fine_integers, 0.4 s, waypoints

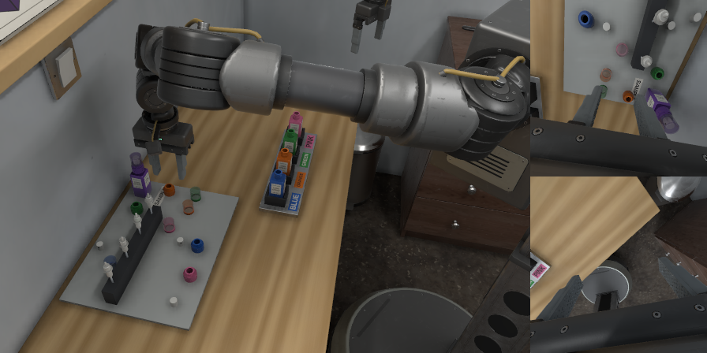R 541 -265 204, 0 0 -100, 0 -100 0, 110. L 569 436 141, 0 -1 -100, 87 50 0, 47. Base. Camera -69 847 815, 48 -55 -68, -73 -68 3
54104,-26490,20369,31414,-3,-5,11000,56894,43584,14075,15760,27138,-76,4680,0,0,0

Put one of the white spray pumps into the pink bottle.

54108,-26535,20358,31415,-3,-7,11000,57252,49151,13934,15761,27153,-4,4680,6,0,-4
